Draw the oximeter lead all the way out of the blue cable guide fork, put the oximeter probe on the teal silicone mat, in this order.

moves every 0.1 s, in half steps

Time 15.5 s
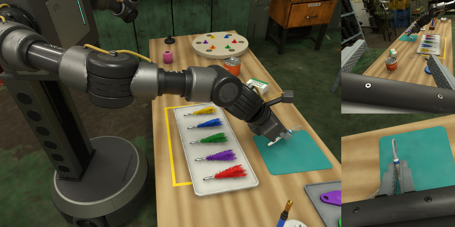C539 R578633380571570510513500401008e469567363 L506565540550507414417533455110e433607614

R514524482500538498500
R509522479500538500500
R506520480500538500500
R501514479498538500500
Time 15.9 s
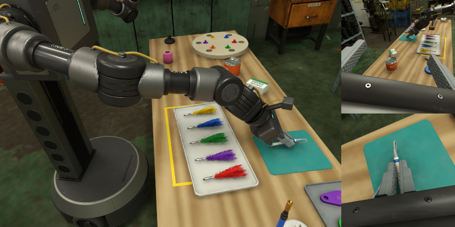C539 R580637377571570492488500401008e472570369 L506565540550507414417533455110e433607614

R500510482498536500500
R499506486500526500500
hold
hold
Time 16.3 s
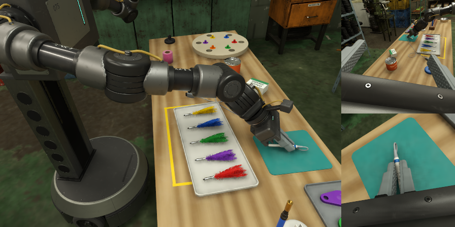C539 R580639374569570480471500404008e474572374 L506565540550507414417533455110e433607614

hold
R500500500500500500522
R500496500
R496480501
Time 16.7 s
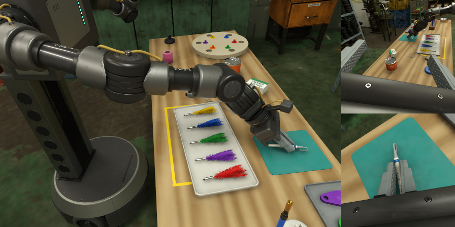C539 R580639374569570480471500404017e474572374 L506565540550507414417533455110e433607614

R492458502
R482432504e493446469
R473416508e487438462
R460408512
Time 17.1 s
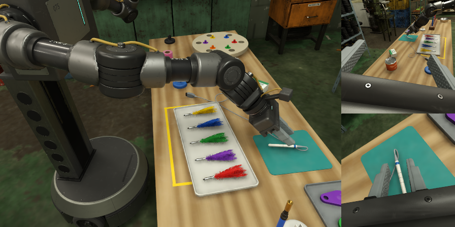C539 R577628375569569480471500404030e472564368 L506565540550507414417533455110e433607614

R452408514
R449414512
R454422513
R462438511
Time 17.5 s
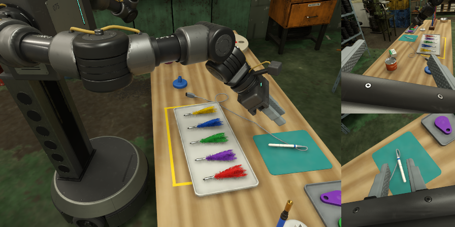C539 R568612377569569480471500404030e468554360 L505565540550507413417533455110e433607614

R471454509
R484476504
R494490501
hold
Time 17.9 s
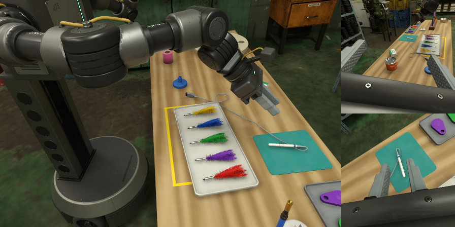C539 R564606379569569480471500404030e466550358 L505565540550507414417533455110e433607614

hold
hold
hold
hold
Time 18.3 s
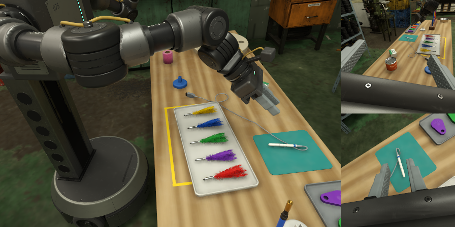C539 R565606379569570480471500404030e466550358 L505565540550507414417533455110e433607614

hold
hold
hold
hold
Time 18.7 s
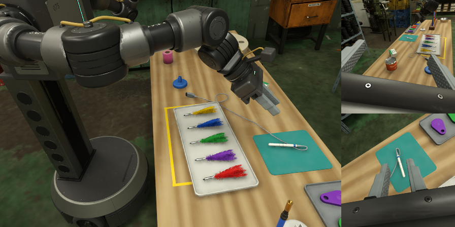C539 R565606379569570480471500404030e466550358 L506565540550507414417533455110e433607614

hold
hold
hold
hold
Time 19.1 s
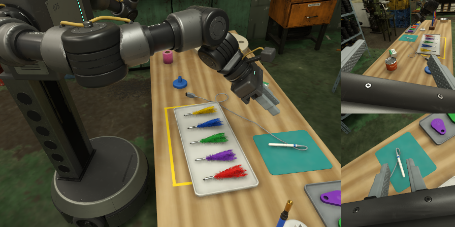C539 R565606379569570480471500404030e466550358 L506565540550507414417533455110e433607614

hold
hold
hold
hold
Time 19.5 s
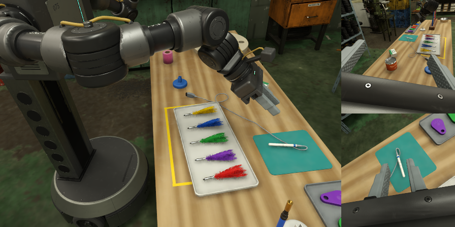C539 R565606379569570480471500404030e466550358 L506565540550507414417533455110e433607614

hold
hold
hold
hold
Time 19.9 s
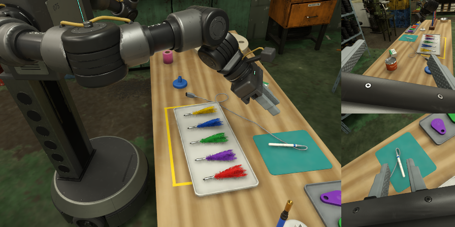C539 R565606379569570480471500404030e466550358 L506565540550507414417533455110e433607614

hold
hold
hold
hold
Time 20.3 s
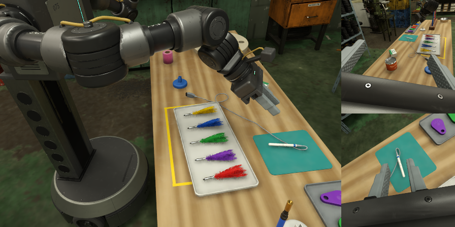C539 R565606379569570480471500404030e466550358 L506565540550507414417533455110e433607614

done
